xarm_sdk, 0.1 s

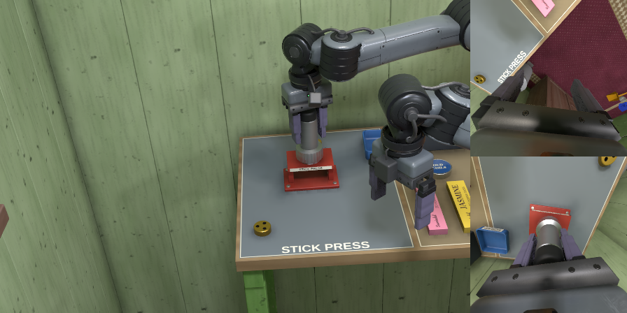R 597 -168 124, 0 0 -100, 95 32 0, 47. L 459 136 159, 0 0 -100, -57 82 0, 94. Base. Camera 643 1050 916, 8 -82 -57, -99 -2 -10
right.set_servo_cartesian([597.4, -168.3, 124.1, 179.9, 0.0, 108.6])
right.set_gripper_position(423)
left.set_servo_cartesian([458.8, 135.8, 159.1, -179.8, -0.1, -145.0])
left.set_gripper_position(850)
base.move(0.0, 0.0, 0.0)

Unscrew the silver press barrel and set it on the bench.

right.set_servo_cartesian([598.2, -167.7, 125.1, 179.9, 0.0, 81.6])
left.set_servo_cartesian([458.8, 135.9, 159.1, -179.8, -0.1, -145.0])
base.move(-0.1, 0.0, 0.0)
